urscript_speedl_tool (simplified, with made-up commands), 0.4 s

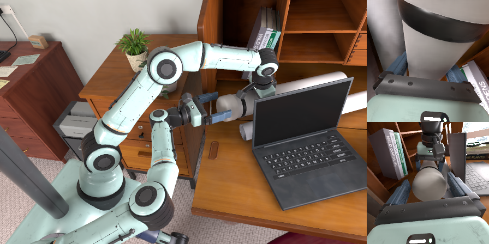R 62 578 613, 94 9 34, 34 0 -94, 94. L 214 632 670, 10 96 27, -31 -23 92, 88. Camera 726, -9 73 68, 99 12 0

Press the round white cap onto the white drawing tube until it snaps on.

right: speedl(in_tool([0.009, 0.118, -0.055, 0.01, 0.21, 0.01]), a=5)
right: rq_move(0)
left: speedl(in_tool([-0.026, 0.048, 0.065, 0.03, -0.20, 0.15]), a=5)
left: rq_move(44)
